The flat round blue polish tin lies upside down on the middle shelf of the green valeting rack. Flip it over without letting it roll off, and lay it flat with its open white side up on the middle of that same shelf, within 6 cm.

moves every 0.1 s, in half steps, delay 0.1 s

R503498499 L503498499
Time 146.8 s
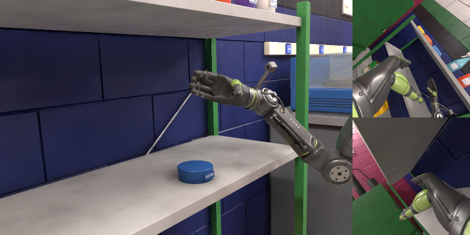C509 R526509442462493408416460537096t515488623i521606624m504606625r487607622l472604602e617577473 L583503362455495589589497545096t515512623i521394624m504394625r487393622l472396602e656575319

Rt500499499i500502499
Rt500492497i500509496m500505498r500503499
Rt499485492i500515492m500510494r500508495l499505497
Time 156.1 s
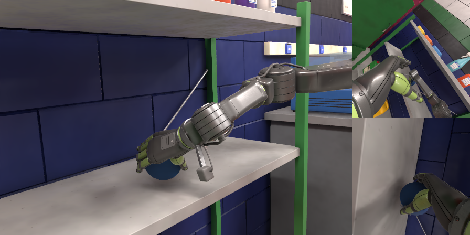C509 R491560440500564577400500501096t517500626i521615619m501606626r485605621l472613596e568512457 L583503362455495589589497545096t515512623i521394624m504394625r487393622l472396602e657575319

hold
R503510499
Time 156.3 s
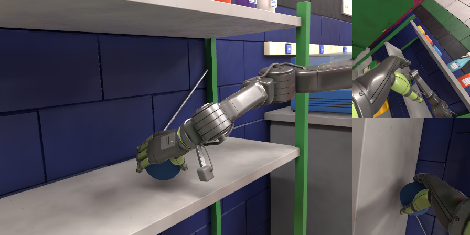C509 R491560440500564576400500501096t517500626i521615619m501606626r485605621l472613596e568512457 L583503362455495589589497545096t515512623i521394624m504394625r487393622l472396602e657575319

R502522501e500504491
R502524501e499502488
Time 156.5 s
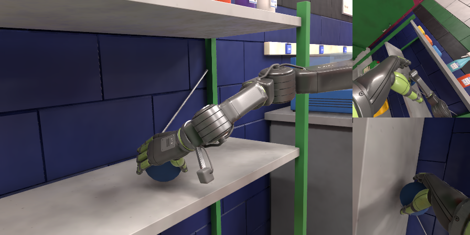C509 R491562440500565576400500501096t517500626i521615619m501606626r485605621l472613596e568513456 L583503362455495589589497545096t515512623i521394624m504394625r487393622l472396602e657575319

R502518501
R503512499
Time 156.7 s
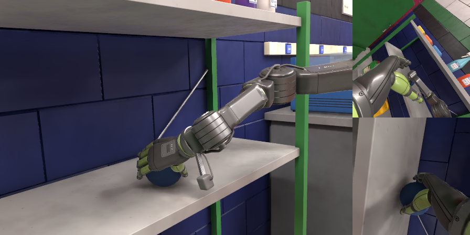C509 R491565440500564576400500501096t517500626i521615619m501606626r485605621l472613596e568513456 L583503362455495589589497545096t515512623i521394624m504394625r487393622l472396602e656575319

R503510499
R503510499
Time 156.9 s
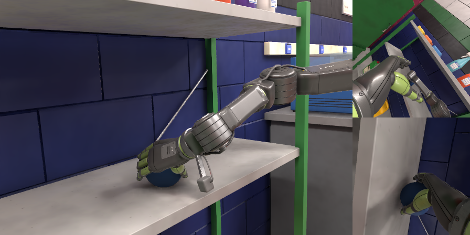C509 R491566440500564577400499501096t515500626i521615619m500606626r484606620l471613596e568513455 L583503362455495589589497545096t515512623i521394624m504394625r487393622l472396602e656575319

hold
hold
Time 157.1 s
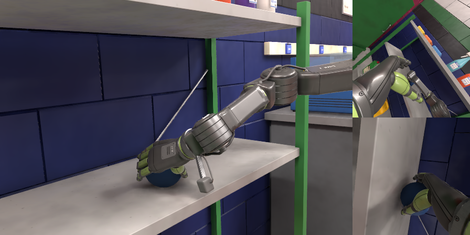C509 R491566440500564577400499501096t513500626i521615619m500606626r484606620l471613596e568514455 L583503362455495589589497545096t515512623i521394624m504394625r487393622l472396602e656575319

R504508502t499513501m501494501r502492502
Rt501500500m500500501r500499500
R504506502t501498500i500502498m500502499r500502500l500502498
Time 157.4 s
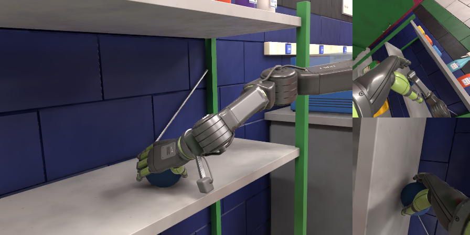C509 R491566440500564577400499501096t513500626i521615619m500607626r484607620l471613596e568514455 L583503362455495589589497545096t515512623i521394624m504394625r487393622l472396602e656575319

R504502502t501496500i500505497m500504498r500503500l500503497
R504498502492500498500t501489496i500511492m501509494r501510495l499507493
